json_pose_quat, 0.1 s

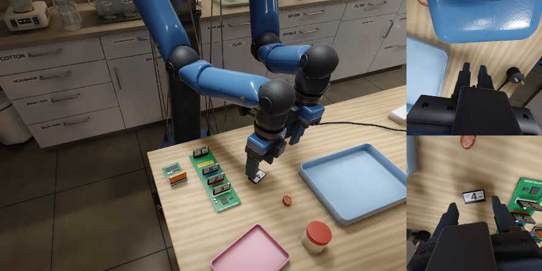R 608 -49 910, 0 0 -100, 33 -94 0, 64. L 579 64 946, 3 -7 -100, -99 -10 -2, 18. Camera 942 -363 1445, -65 29 -70, 41 91 0
{"right": {"position": [0.608, -0.049, 0.910], "rotation": [0.001, 0.986, 0.169, 0.001], "gripper": 0.064}, "left": {"position": [0.579, 0.064, 0.946], "rotation": [0.017, 0.740, -0.671, 0.033], "gripper": 0.018}}

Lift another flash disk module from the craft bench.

{"right": {"position": [0.608, -0.049, 0.908], "rotation": [0.001, 0.986, 0.169, 0.002]}, "left": {"position": [0.579, 0.065, 0.946]}}
